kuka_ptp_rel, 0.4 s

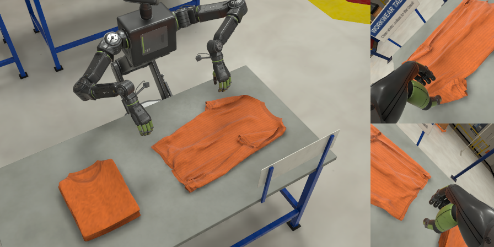R joints 71 54 -48 96 65 -83 24, 561 -295 192, 1 0 -100, 99 16 1, 37, tips 15 21 125, 21 73 125, 4 73 126, -12 74 122, -28 76 109. L joints 121 48 -118 117 -102 63 -112, 474 177 155, -11 0 -99, -99 7 11, 39, tips 15 -20 125, 21 -74 126, 4 -74 125, -13 -74 122, -28 -76 109. Torso joints 353. Base. Camera 1750 -748 1721, -56 32 -77, 50 86 -1

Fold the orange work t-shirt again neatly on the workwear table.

R: PTP_REL {A1 -6.01, A2 -1.15, A3 -2.18, A4 3.13, A5 -5.44, A6 4.74, A7 4.94}
R: GRIP(39.3)
R: SET_index({index_x 0.0, index_y 0.9, index_z 0.0})
R: SET_middle({middle_x 0.0, middle_y 0.9, middle_z 0.0})
L: PTP_REL {A1 -6.52, A2 -8.10, A3 -1.63, A4 -11.10, A5 6.80, A6 -1.46, A7 -3.29}
L: GRIP(41.9)
L: SET_thumb({thumb_x -0.2, thumb_y 2.3, thumb_z 0.0})
L: SET_index({index_x 0.0, index_y -0.9, index_z 0.0})
L: SET_middle({middle_x 0.0, middle_y -1.2, middle_z 0.0})
L: SET_ring({ring_x -0.1, ring_y -1.0, ring_z 0.0})
L: SET_little({little_x 0.1, little_y -2.4, little_z 0.0})
